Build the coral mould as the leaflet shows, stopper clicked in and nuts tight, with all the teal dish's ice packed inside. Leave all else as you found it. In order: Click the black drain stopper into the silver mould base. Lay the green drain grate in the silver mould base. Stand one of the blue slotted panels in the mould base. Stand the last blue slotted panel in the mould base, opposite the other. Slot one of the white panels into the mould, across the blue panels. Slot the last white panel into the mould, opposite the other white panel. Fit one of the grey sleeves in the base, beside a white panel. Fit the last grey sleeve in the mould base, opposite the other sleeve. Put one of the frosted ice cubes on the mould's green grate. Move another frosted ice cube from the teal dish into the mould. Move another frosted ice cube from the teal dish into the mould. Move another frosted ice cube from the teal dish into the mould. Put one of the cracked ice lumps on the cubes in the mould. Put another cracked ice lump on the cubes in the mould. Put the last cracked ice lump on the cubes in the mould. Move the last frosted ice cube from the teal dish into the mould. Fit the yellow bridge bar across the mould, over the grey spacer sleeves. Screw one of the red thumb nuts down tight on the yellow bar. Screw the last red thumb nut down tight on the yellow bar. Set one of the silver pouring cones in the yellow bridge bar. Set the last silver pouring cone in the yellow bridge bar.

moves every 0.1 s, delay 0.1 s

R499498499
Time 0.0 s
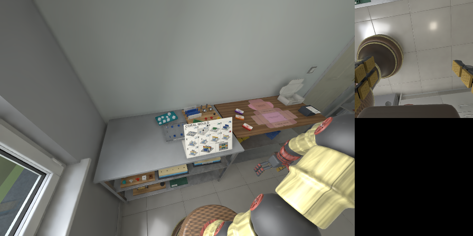C544 R642702331500600500599500510132e588555284

B501498500
B505494500
B511489500
B517484500
B522478500
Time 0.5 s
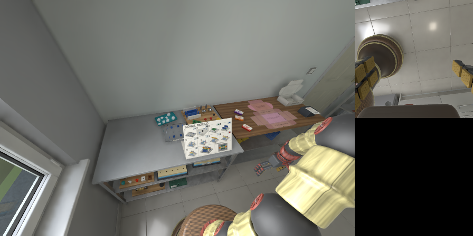C544 R643701332500600500599500510132e589555285

B526472500
B530468501
B534464501
B538461500
B541458500
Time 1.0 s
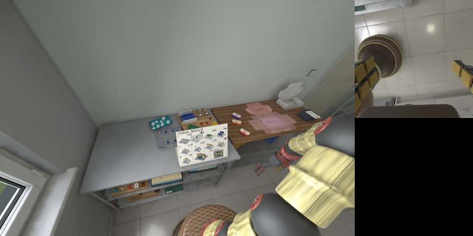C544 R643702332500600500599500510132e587555283

B543455500
B544454500
B544453500
B545453501
B544454501
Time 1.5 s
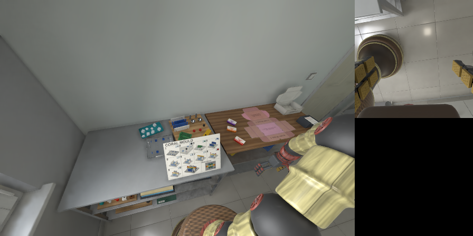C544 R643702331500600500599500510132e586555282

B543456500
B541458500
B538460500
B535463501
B531467501
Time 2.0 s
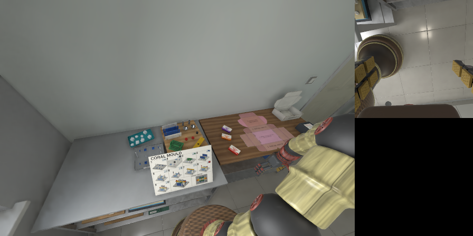C545 R642702331500600500599500510132e586555281

B527472500
B522477500
R498498498 B517482500
B512488500
B506494500
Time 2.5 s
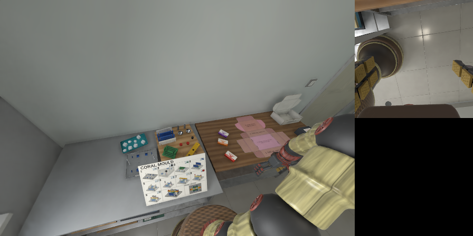C545 R642702330500600500599500510132e587555282

hold
hold
hold
hold
hold
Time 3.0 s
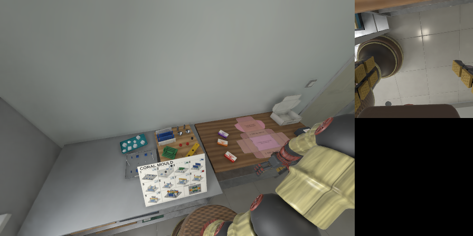C544 R642701331500600500599500510132e589555285

R497499502500500500460
R491498505500500500460
R480498514500500500460
R469499525
R458501535500500500460
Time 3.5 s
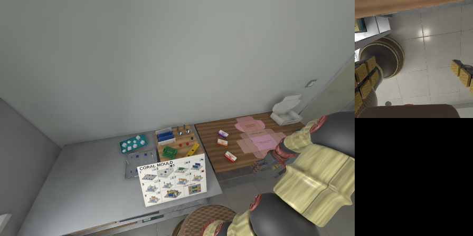C544 R637702336500600500599500510126e586555286

R451502541500500500460
R449503544501500500460
R449504544501500501460
R448505543501500501460
R448507543501500501460
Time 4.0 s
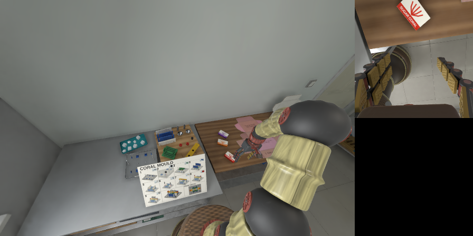C544 R612704359501600499600499510082e577556297

R448508544501500501461
R448509545
R448510544
R448511544
R448510545
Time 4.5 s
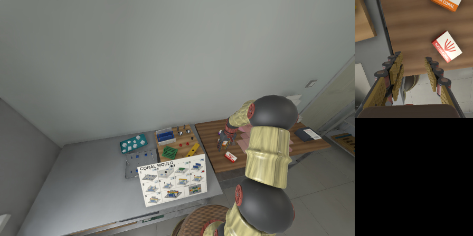C545 R584710382501600499600499510038e566563311

R448510545
R449510545
R449510544
R450509544
R452508542
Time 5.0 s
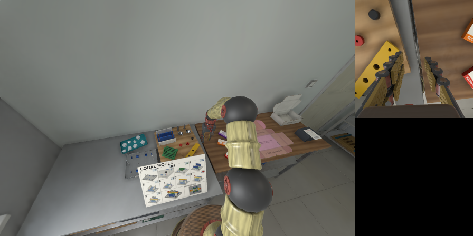C545 R557716406501600499600499510038e553574326

R458506537
R465505530
R476503521
R485502514
R493501508
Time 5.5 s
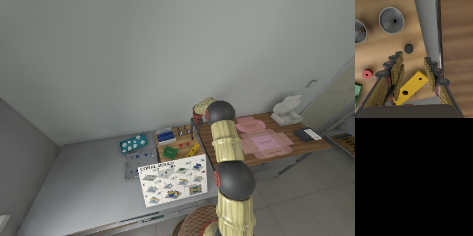C545 R538719422501600500600499510038e543586336

R497500503
R500498501
hold
R501499499
hold
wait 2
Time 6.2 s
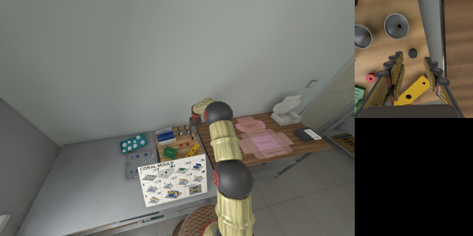C545 R536720424500600500600500510038e542588338

hold
hold
R502497498
hold
R502497498
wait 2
R498500499
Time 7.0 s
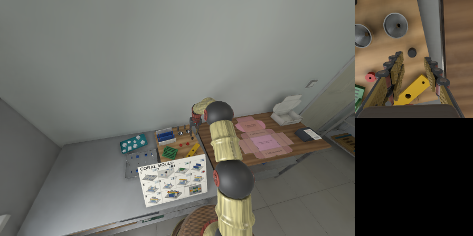C545 R537720424500600500600500510038e542587338

R497502499500499500500
R497508499
R499514499
R500520498
R501522498
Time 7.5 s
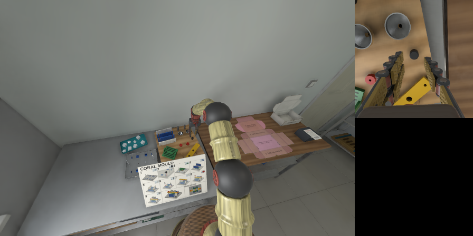C545 R536724424500600500599500511038e541590339

R501521499
R501517499500500500471
R501510499
R501504498
hold
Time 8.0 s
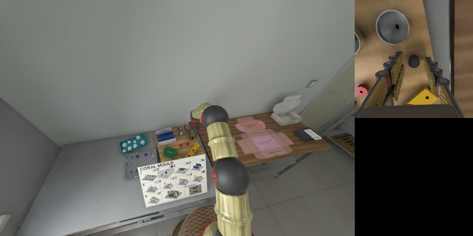C545 R536734424500600499599500511038e541596342

R501498499
hold
hold
hold
hold
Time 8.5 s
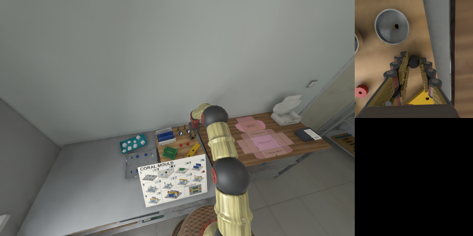C545 R536734424500600500599500511020e541597343

R500494499
R500487499
R500473498
R498463496500499500500
R491461490500495500500
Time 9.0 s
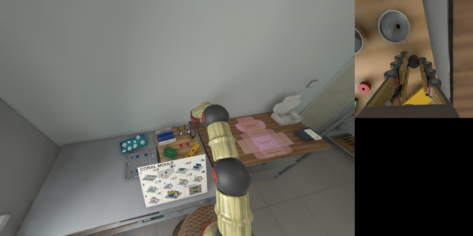C545 R536730423500600500599500511019e541593340

R481470482499490500500
R468483471499483500500
R458492463500477500500
R452497457500474500500
R450498455499473501500
